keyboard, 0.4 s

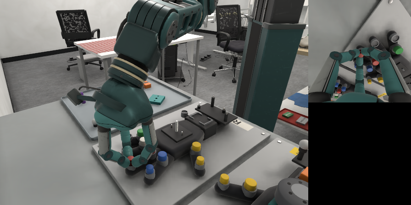R -55 276 296, 0 100 0, 72 0 69, 7, tips 0 -8 151, 11 7 152, -12 7 152. Base. Camera 332, -1 47 88, 100 3 0

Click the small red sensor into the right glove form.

> x7 thumb 0 -19 11 index 24 14 16 middle -24 14 16
